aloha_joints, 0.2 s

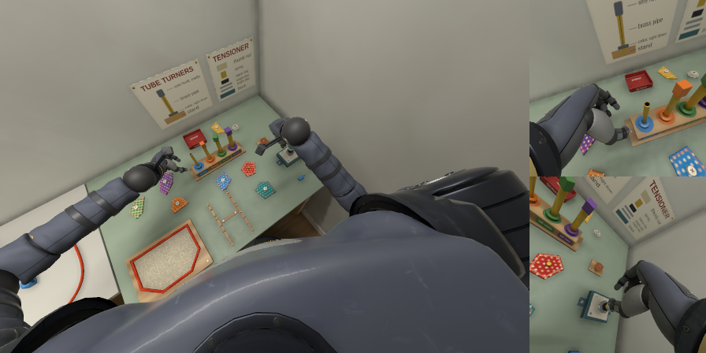R joints 6 21 -20 123 0 -88 15, 474 -213 950, 5 -23 -97, 99 11 2, 9, tips 15 29 124, 15 64 125, 6 43 74, -10 40 66, -21 39 60. L joints 40 50 -72 105 16 -50 100, 541 176 894, 14 -40 -90, -94 -33 0, 24, tips 15 -20 124, 15 -74 125, 6 -43 74, -10 -40 66, -22 -39 59. Torso joints 809. Base. Camera 108 -20 1499, 41 -15 -90, -33 -94 0
[0.701, 0.873, -1.252, 1.838, 0.278, -0.877, 1.746, 0.25, 0.015, -0.020, 0.124, 0.015, -0.074, 0.125, 0.006, -0.043, 0.074, -0.010, -0.040, 0.066, -0.022, -0.039, 0.059, 0.110, 0.366, -0.348, 2.153, -0.007, -1.534, 0.263, 0.10, 0.015, 0.029, 0.124, 0.015, 0.064, 0.125, 0.006, 0.043, 0.074, -0.010, 0.040, 0.066, -0.021, 0.039, 0.060, 0.809, 0.000, 0.000, 0.000]

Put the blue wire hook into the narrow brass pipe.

[0.712, 0.924, -1.242, 1.842, 0.328, -0.839, 1.713, 0.25, 0.015, -0.020, 0.124, 0.015, -0.074, 0.125, 0.006, -0.044, 0.074, -0.010, -0.041, 0.065, -0.022, -0.039, 0.059, -0.053, 0.455, -0.392, 2.198, -0.126, -1.411, 0.259, 0.12, 0.015, 0.028, 0.124, 0.015, 0.065, 0.126, 0.006, 0.043, 0.074, -0.010, 0.040, 0.067, -0.022, 0.039, 0.060, 0.809, 0.000, 0.000, -0.001]
